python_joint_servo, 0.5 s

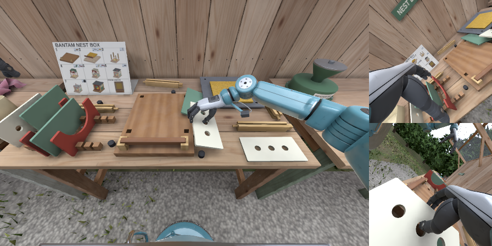R joints 83 35 -84 79 129 -53 -69, 527 -57 95, 1 33 -94, -4 94 33, 40, tips 15 19 125, 24 74 126, 6 74 125. L joints 36 100 13 120 100 -89 32, 373 399 358, 0 0 -100, -100 0 0, 96, tips 15 12 123, 23 -106 124, 6 -106 125. Torso joints 289. Base. Head 0 48. Camera 154 0 492, 67 0 -74, 0 -100 0
right.servo_j([1.453, 0.612, -1.461, 1.380, 2.247, -0.925, -1.200])
right.gripper.move(0.040)
right.move_thumb(0.015, 0.019, 0.125)
right.move_index(0.024, 0.074, 0.126)
right.move_middle(0.006, 0.074, 0.125)
left.servo_j([0.637, 1.738, 0.233, 2.095, 1.754, -1.558, 0.555])
left.gripper.move(0.096)
left.move_thumb(0.015, 0.012, 0.123)
left.move_index(0.023, -0.106, 0.124)
left.move_middle(0.006, -0.106, 0.125)
torso.move(0.289)
base.move(0.000, 0.000, 0.000)
head.move(0.001, 0.838)

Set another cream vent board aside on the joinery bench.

right.servo_j([1.542, 0.629, -1.473, 1.414, 2.274, -0.950, -1.134])
right.gripper.move(0.025)
right.move_thumb(0.016, 0.041, 0.119)
right.move_index(0.023, 0.062, 0.123)
right.move_middle(0.006, 0.063, 0.122)
left.servo_j([0.638, 1.734, 0.231, 2.096, 1.751, -1.559, 0.555])
